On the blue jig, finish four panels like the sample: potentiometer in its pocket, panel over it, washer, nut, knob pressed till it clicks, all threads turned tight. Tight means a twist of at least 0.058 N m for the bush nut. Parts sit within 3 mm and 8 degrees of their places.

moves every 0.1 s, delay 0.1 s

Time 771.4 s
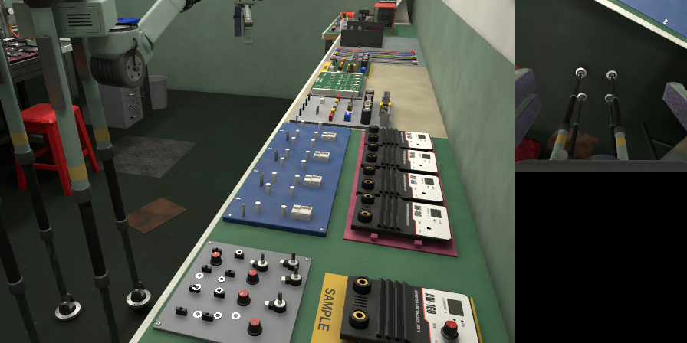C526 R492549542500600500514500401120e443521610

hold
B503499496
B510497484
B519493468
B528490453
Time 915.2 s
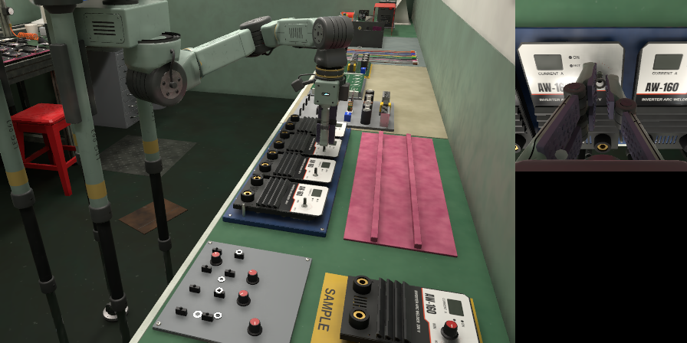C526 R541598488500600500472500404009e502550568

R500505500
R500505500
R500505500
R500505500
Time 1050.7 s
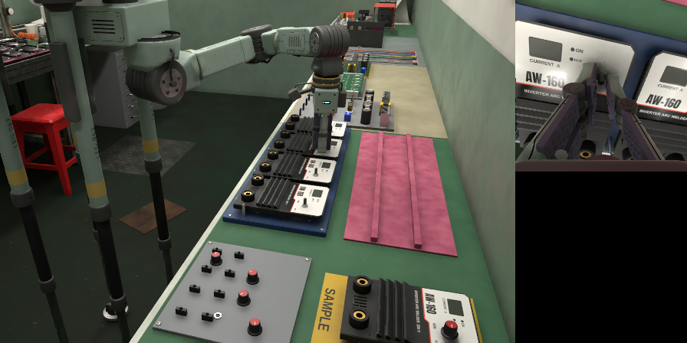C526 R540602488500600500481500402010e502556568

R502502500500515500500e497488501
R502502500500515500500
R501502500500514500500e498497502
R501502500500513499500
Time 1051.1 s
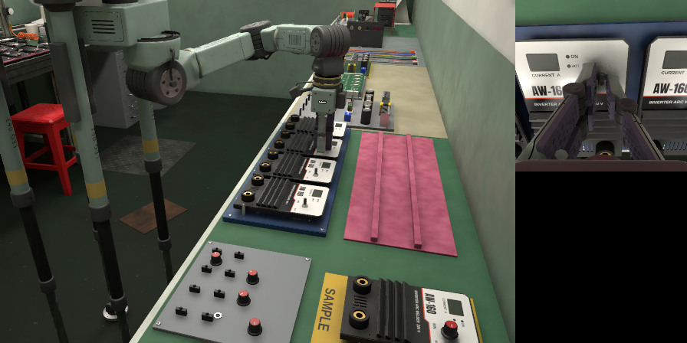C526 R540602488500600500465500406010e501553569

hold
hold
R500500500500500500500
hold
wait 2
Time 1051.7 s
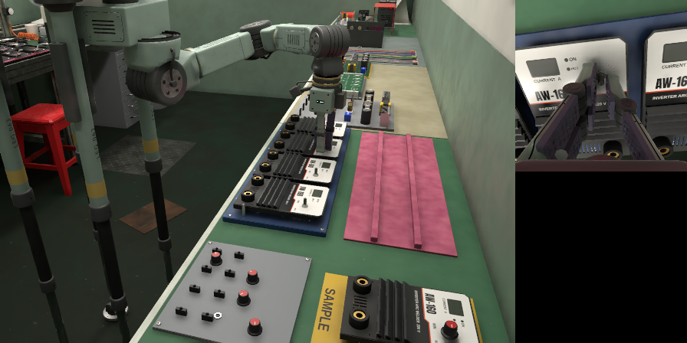C526 R540602488500600500460500408010e501552569

hold
R501501500500500500508
hold
hold
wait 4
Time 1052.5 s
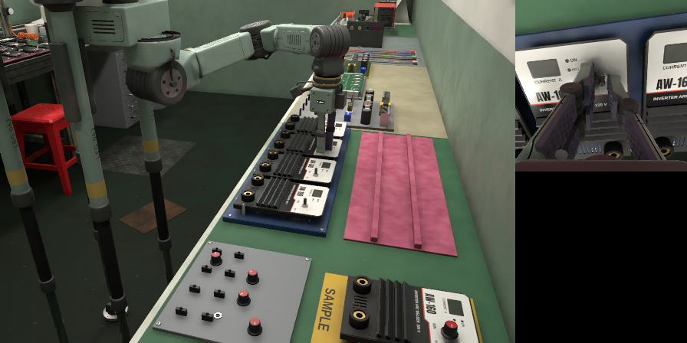C526 R540602488500600501460501408018e501553569

hold
R500495499500501500500
R500484499500502500500
R497478494500499500540
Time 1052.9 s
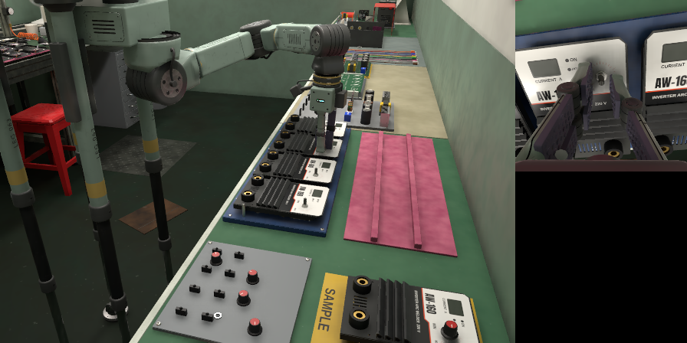C526 R540599488500600501459501409018e501551568

R492479484500495500540
R486485470500490500540
R480492458500487500540
R477498452500484500540
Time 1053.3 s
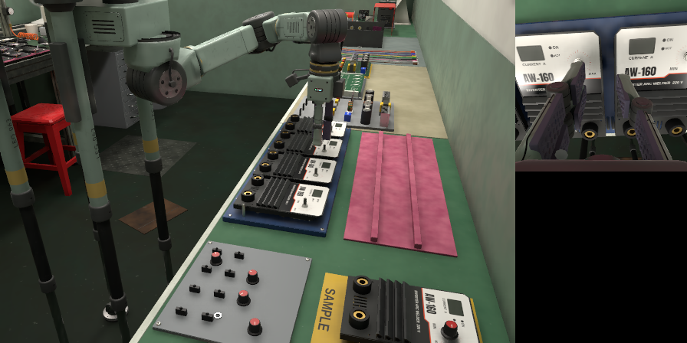C526 R535592477500600501471501404041e506545561

R477500451500483500540
R476500450500483500500
R475500449500483500500
R475501450500483500500
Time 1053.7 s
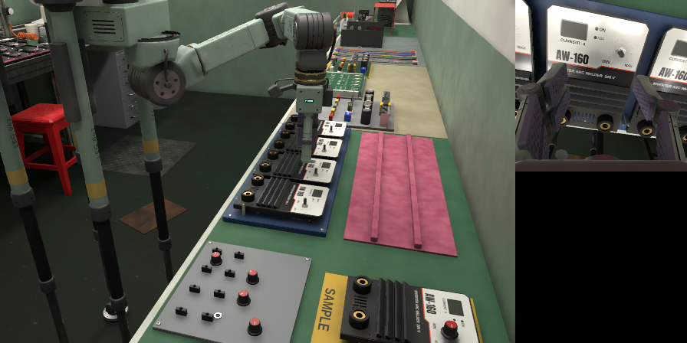C526 R525592456501600502495502400076e515538545

R475500450499483500500
R477500451499484500500e515494453
R477500450499483500500e516502449
R476500449500483500500e513500447
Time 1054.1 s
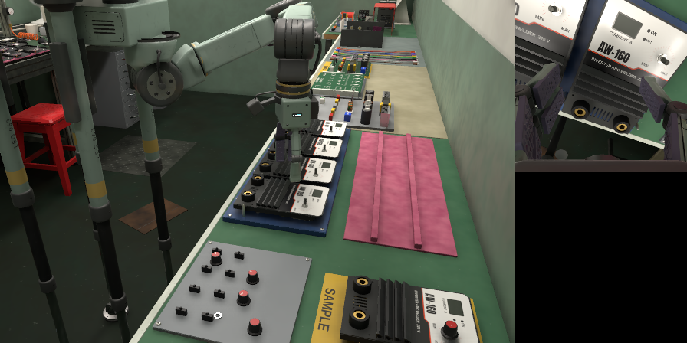C526 R514592435500600502519502402081e522535524

R476500450500483500500e507495446
R475500450499483500500e507505446
R476500451499483500500e504508447
R476501450499483500500
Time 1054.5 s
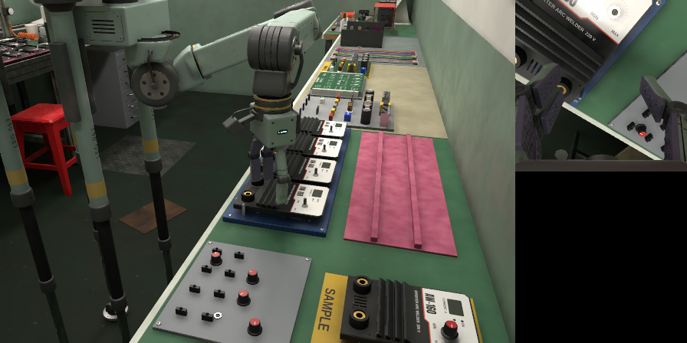C526 R504592414500600502542502409081e524535501

R476500451500484500500
R475499450500484500500
R476500449499483500500
R476501450499483500500
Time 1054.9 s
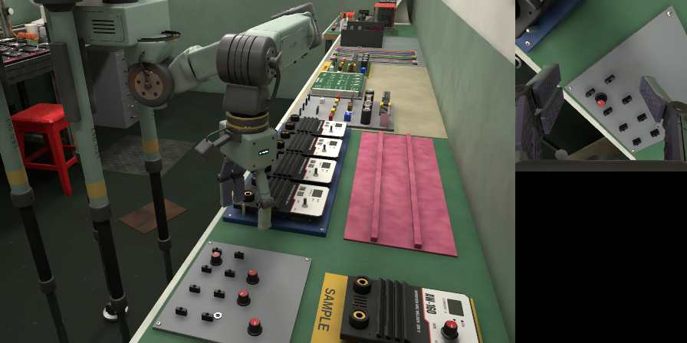C526 R494592393499600503563503422081e520534478

R477500451499483500500
R477501451499484500500
R477504451499484500500
R481513460499486500500
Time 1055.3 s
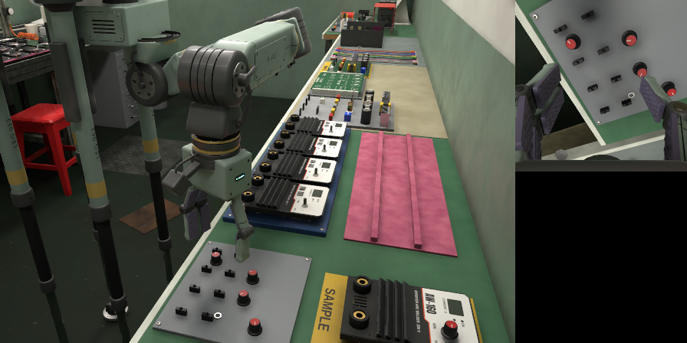C526 R484593373498600502579503439081e511535458

R486524470499490500500
R493529482499494500500
R498526492
R500516498
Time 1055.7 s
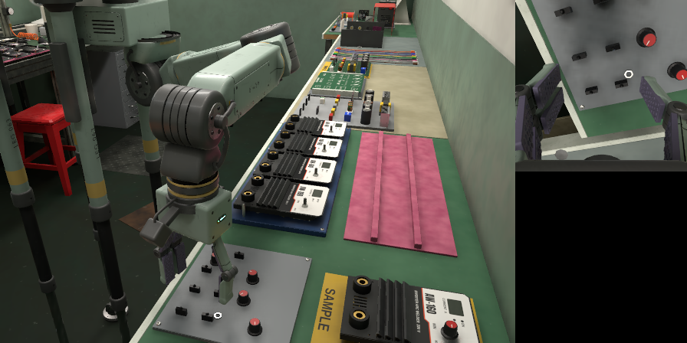C526 R479603364498600502585503448081e507540450

hold
hold
hold
R501500501500504500504
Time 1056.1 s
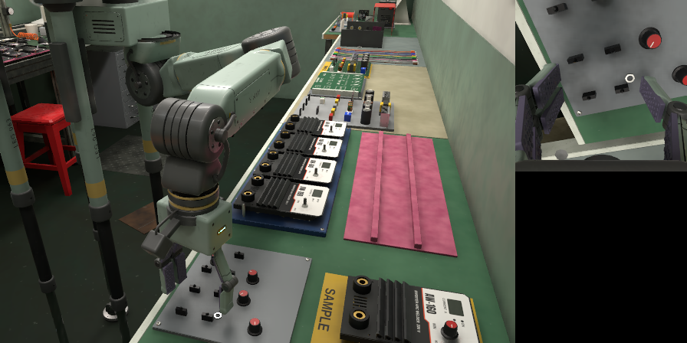C526 R479605364498600501585503448081e507541450

R501501503500508500500
R501501504500509500500
R501502503500507500500
R501506501
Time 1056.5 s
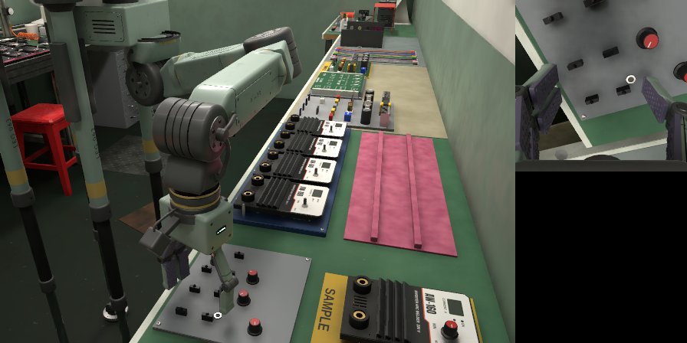C526 R480605365498600501579503439085e508541451

R501510500
R501510500
R500508500
R500507500
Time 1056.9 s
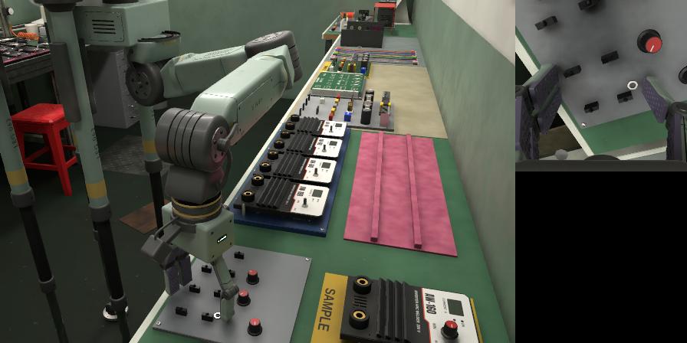C526 R480609365498600502579503438085e508543450

R500507500
R499505501
hold
R495504502501496501500
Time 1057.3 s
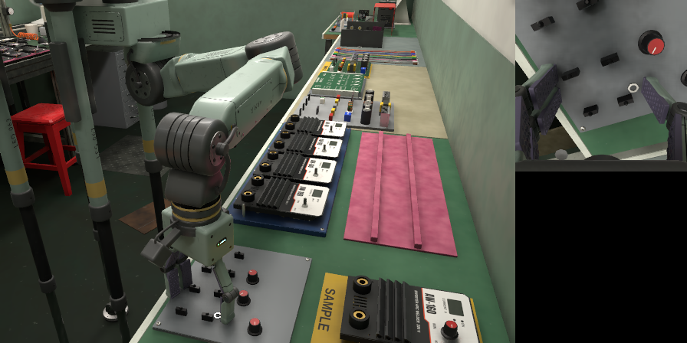C526 R480610365499600501579501438085e509543451

R492504503501492501500
R490504504501490501500
R489504503501488501500
R490504501501486502500
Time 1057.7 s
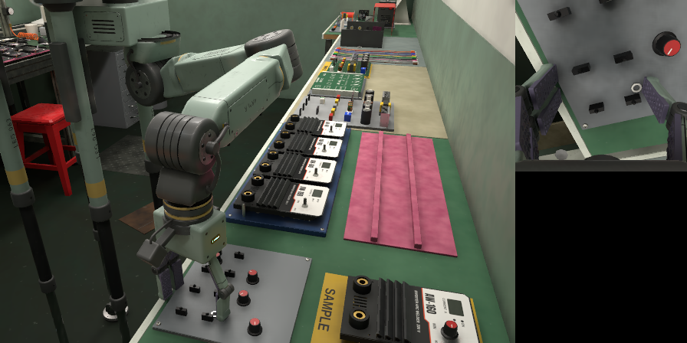C526 R477610366500600500586500450085e508542451

R489504501501486502500
R490504501501487502500
R491504500501489502500
R491504500501492502500
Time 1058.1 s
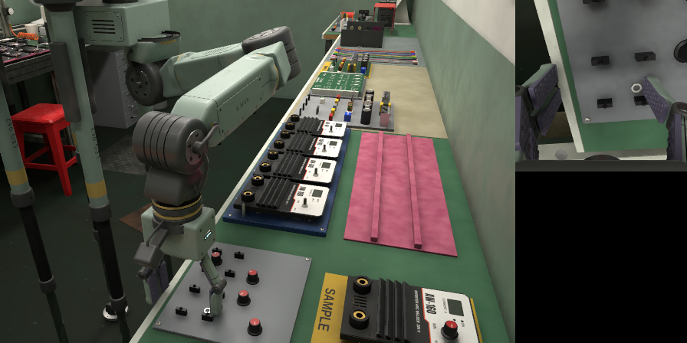C526 R473610366499600500594501466086e507541450

R490504502501494502500
R487504503501496502500
R484504505
R483504505
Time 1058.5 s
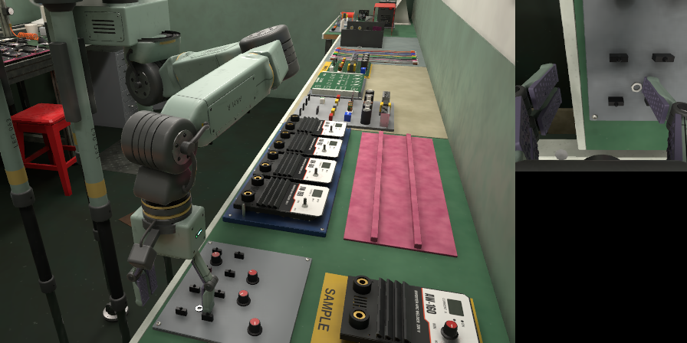C526 R469610367499600500596501472085e506540449

R482504505
R483504505
R484504505
R487504504
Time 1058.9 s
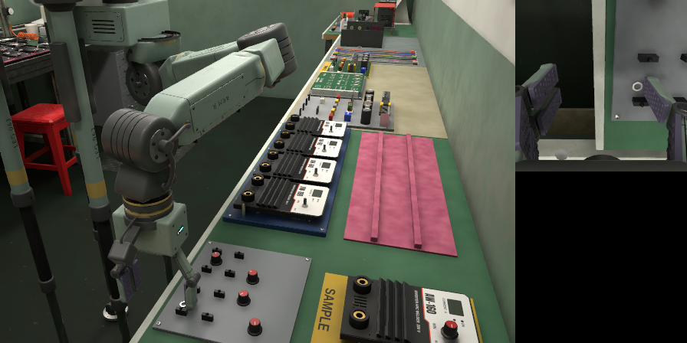C526 R463610369499600500596501472085e505539448

R489504503
R491504502
R493504502
hold
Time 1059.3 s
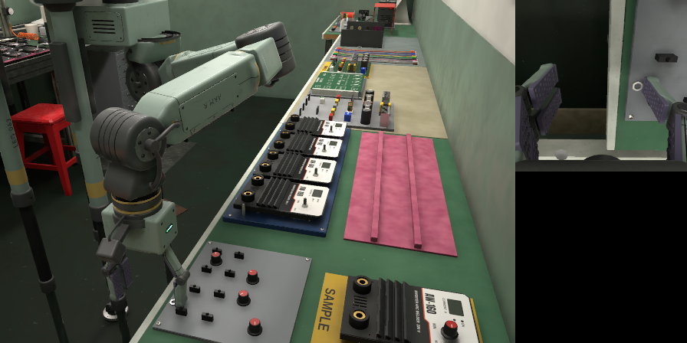C526 R460610369499600500596501472086e504539448

hold
R499500501
R501496500501500501460
R505495499500500499460
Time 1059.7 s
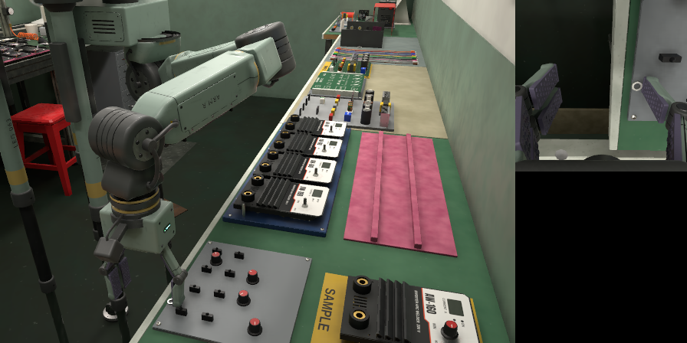C526 R460610369499600501596501472085e504538448

R508496498499500496460
R510498499498500494460
R510498498498500493460e499497500
R510498498498500492460e500502499
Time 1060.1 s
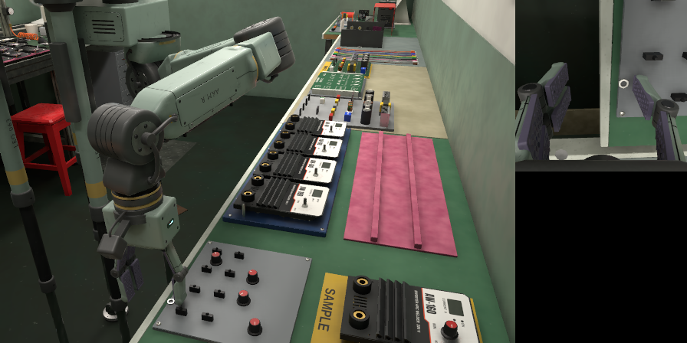C526 R463608369506600498596494472057e504536448

R509499498498500493460e500503499
R508500498498500493500e499499500
R508499499498500494500
R504499499
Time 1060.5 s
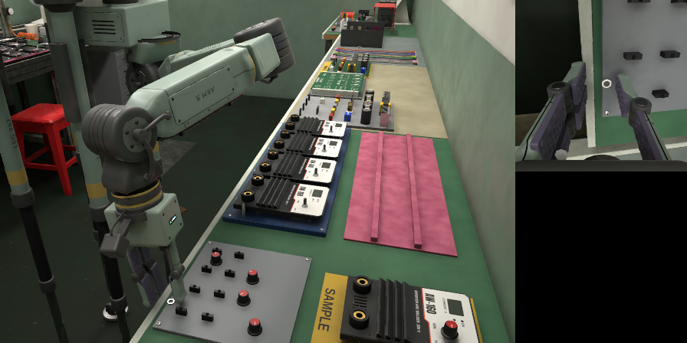C526 R467608368516599495595483472021e503536448

hold
hold
hold
R500500501500500500503
R501501502
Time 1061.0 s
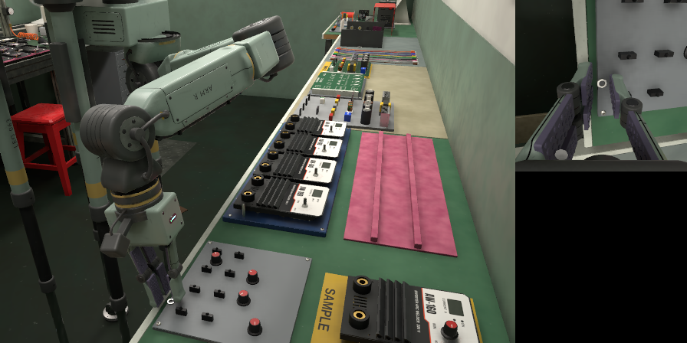C526 R467608368517598495595483472018e503536448

R501502502
R500504501
R500505500
R500505500
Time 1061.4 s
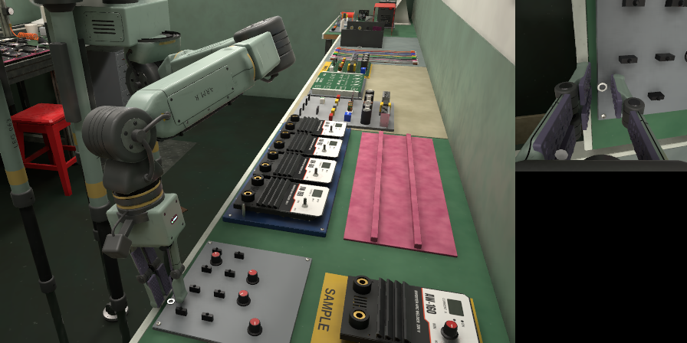C526 R467609368517598495595483472021e504537448

R500503500
hold
R500502500500500500489
hold
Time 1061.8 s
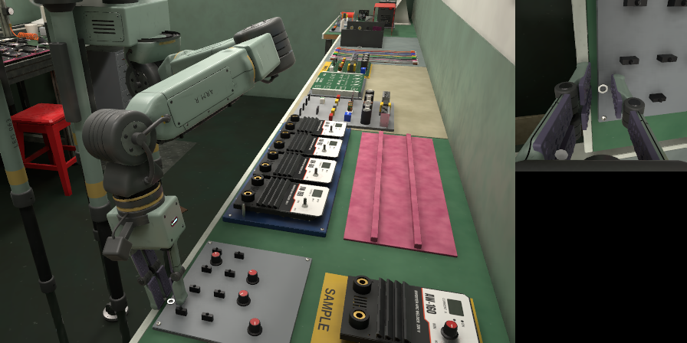C526 R467609368517598495595482473020e504537448

hold
hold
hold
R499502500501500501497
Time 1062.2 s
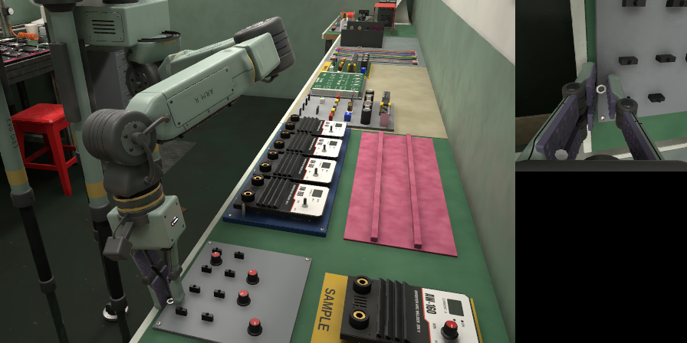C526 R468609368517598495594482473010e504537448

hold
hold
R499486501500500500500e501498502
R501470503500498500500e503499504
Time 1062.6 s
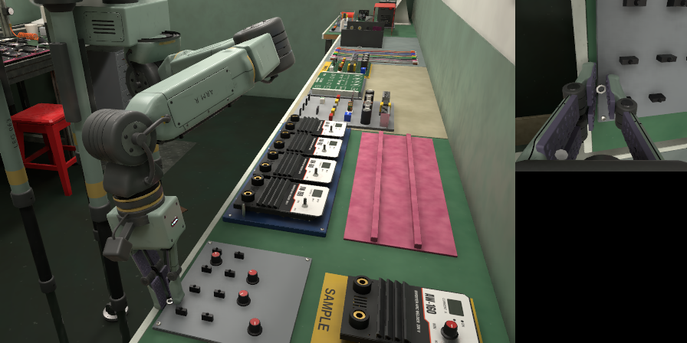C526 R467608369517598496595483473010e504537448

R506461510500493500500e506493511
R511464520500486501500
R518474533500477501500e516491527
R524487543500470501500e523501533
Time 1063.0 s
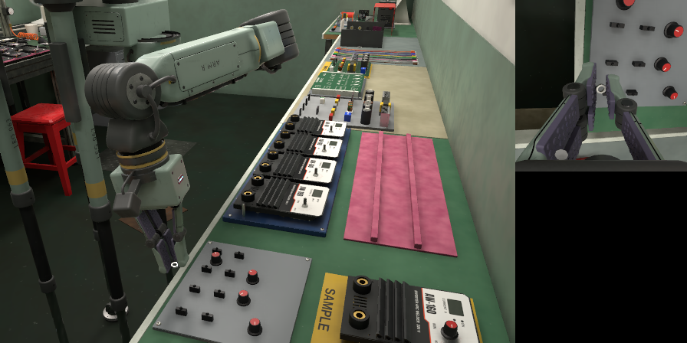C526 R472593377517599498598483492010e508533455

R527497547501467502500
R527500549500465502500
R528500552500463502500
R527500550500464502500
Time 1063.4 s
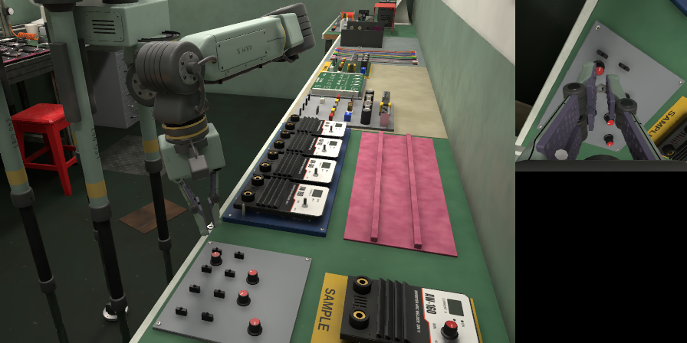C526 R485592400513599505588486545010e517532474

R528501551500464502500e514497553
R527501550500464501500e516510552
R528500550500464501500e513512554
R528501550500465501500e506505557
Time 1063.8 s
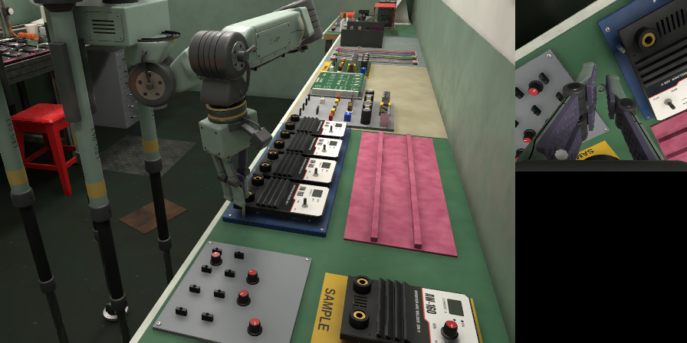C526 R495592418507599509559489580010e523533497

R527501550499465501500
R527500549499465501500
R528500550499464501500
R528500550499464501500
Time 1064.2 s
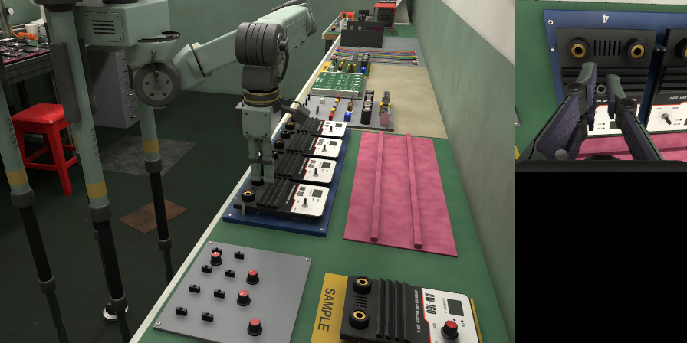C526 R506592439501600509512491599010e521533523

R527500549499465500500
R527500549499466500500e478500553
R527500549499466499500e476502549
R527500549499465499500
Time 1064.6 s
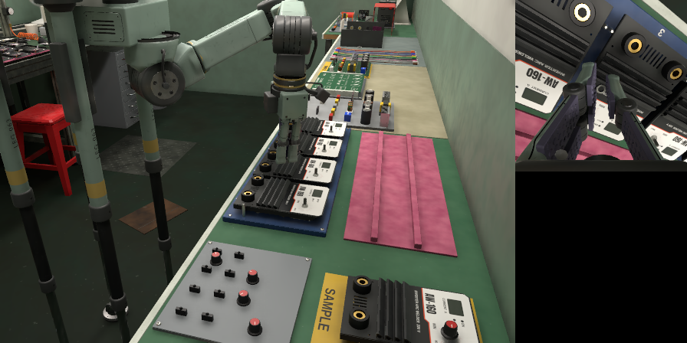C526 R518592460497600506462494592010e512533546

R528500549499465499500
R528500549500465499500
R528500549500465499500e473508535
R528500550500465498500e476517533
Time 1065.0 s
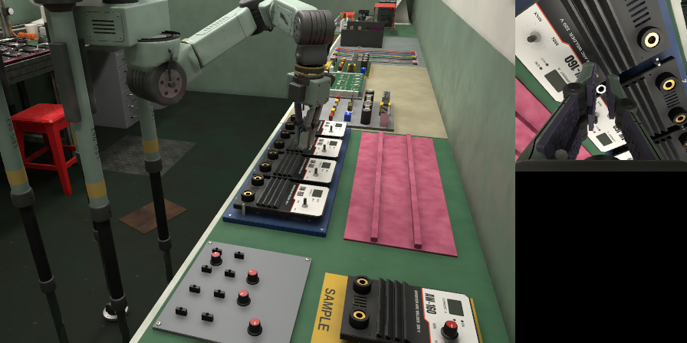C526 R530592480496600503422496562010e500533563

R528500550500465498500e475513530
R527500548500465498500
R527500548500465498500
R527501548500466498500
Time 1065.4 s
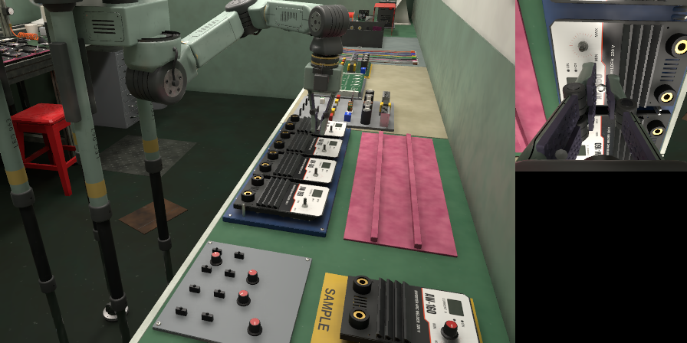C526 R543592504498600500400498508010e489536574

R526502546500468498500
R523505541501472499500
R516509527501481499500
R507512513501491499500
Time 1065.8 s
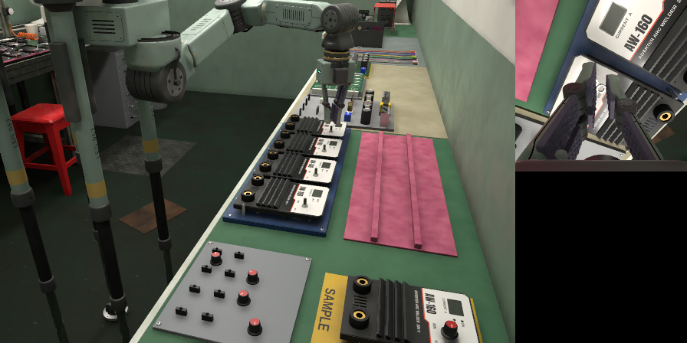C526 R551595518500600500404500473010e483536577

R502508504501497499500
hold
R500500499500500500500
hold
hold
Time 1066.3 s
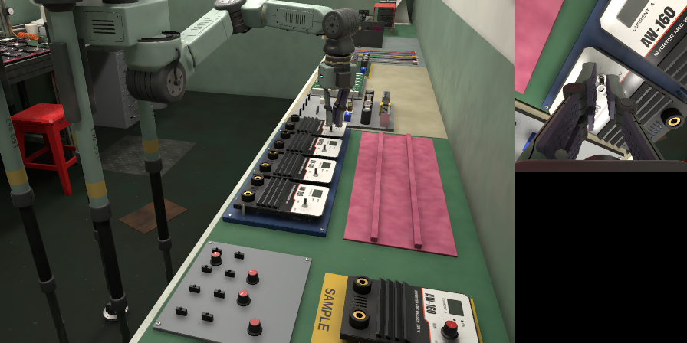C526 R551596519500600500404500472010e483536578

R500501499
R500503499
R500504499
R500505500
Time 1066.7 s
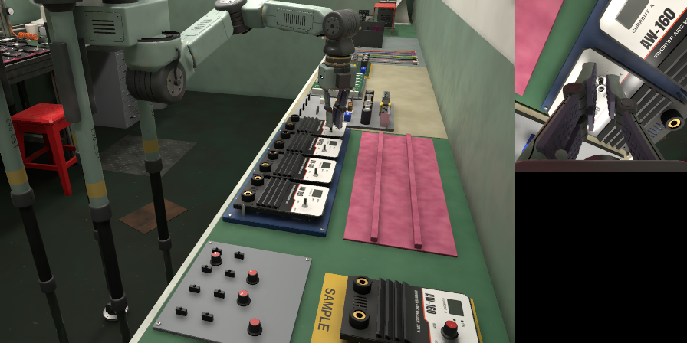C526 R551597518500600500404500472010e483536578

R500505500
R500505500
R500505500
R500505500e501507502
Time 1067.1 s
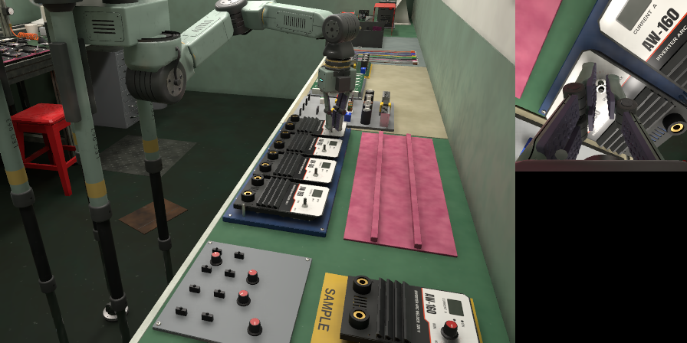C526 R551599518500600500404500472010e483537578

R500505500e501507502
R500505500e501504501
Re500500500
R500500500
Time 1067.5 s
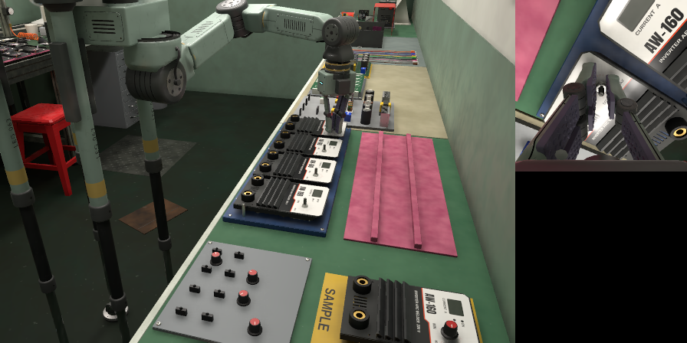C526 R551601518500600500404500472010e484539578

hold
hold
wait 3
R500500500500500500507
hold
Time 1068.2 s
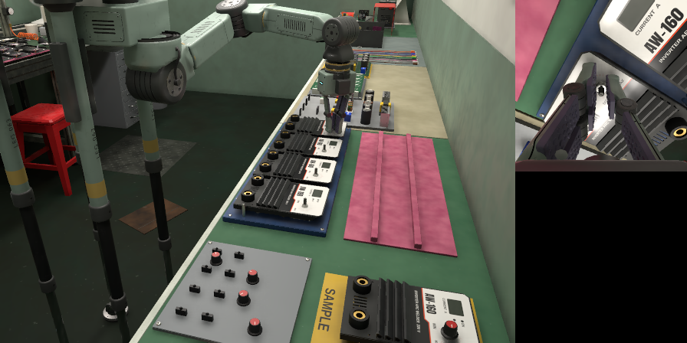C526 R551601518500600500404500472010e484539578

hold
hold
R500500501
R498500507
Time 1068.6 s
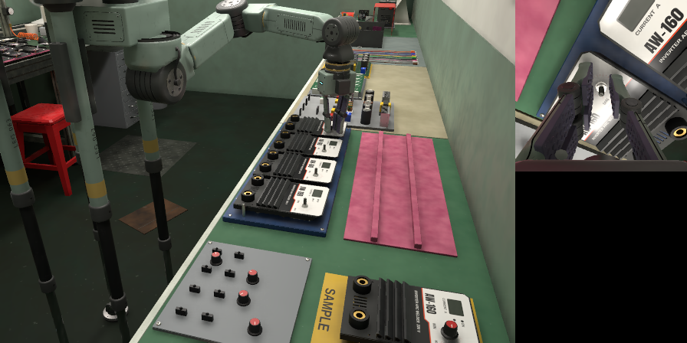C526 R551601518500600500404500472017e484539578

R497501511
R498501508
R499501503500500500493
R500501500
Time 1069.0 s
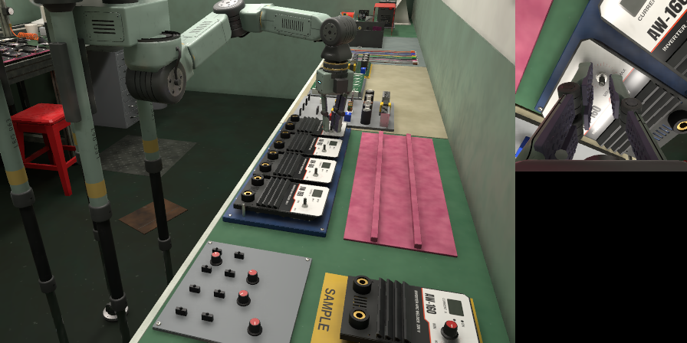C526 R551601522500600500404500472017e481539580

hold
hold
R500500500500500500497
hold
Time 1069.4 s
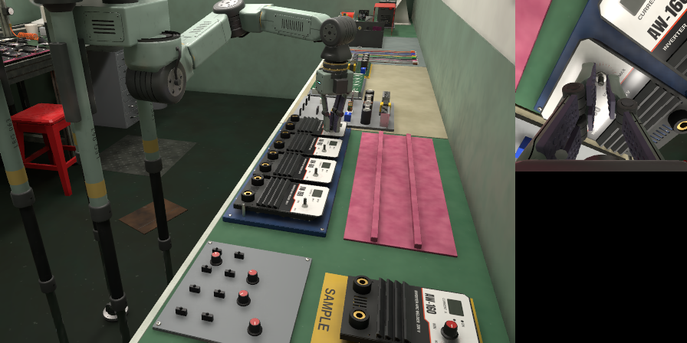C526 R550601522500600500404500472010e481539580

R501500500500505500500
R502500500500526500500
R503500500500547500500
R503501500500557500500
